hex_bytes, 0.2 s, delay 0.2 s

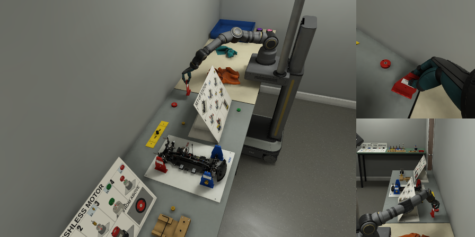R 4 944 1381, -1 93 -37, -93 13 35, 0, tips 13 32 104, 21 42 105, 3 45 105. Base. Camera 1066, -4 68 73, 100 6 0

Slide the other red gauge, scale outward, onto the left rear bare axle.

7B47E275F7EA7D481CFFF800800800800800800800800800800800800
